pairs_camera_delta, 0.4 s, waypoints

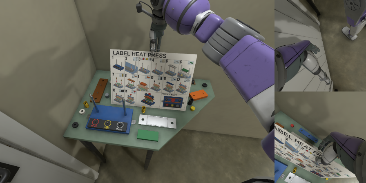R 74 -190 609, -5 93 36, 10 -36 93, 27, tips 16 27 123, 21 69 125, 4 70 125, -12 72 122. L -295 773 550, 2 99 17, 31 16 -94, 96, tips 15 12 123, 21 -106 124, 4 -106 125, -13 -107 122. Base. Head -18 50. Camera 1408, 0 -64 -77

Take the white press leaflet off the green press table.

R: position x=-1 y=+11 z=+4 rotation rx=-0.1 ry=+0.0 rz=+0.1 grip=+6 thumb thumb_x=-1 thumb_y=-5 thumb_z=+1 index index_x=+0 index_y=+2 index_z=+1 middle middle_x=+0 middle_y=+1 middle_z=+1 ring ring_x=+0 ring_y=+0 ring_z=+0 | L: position x=-1 y=+0 z=+1 | base forward=+0 left=+0 turn_left=+0.0
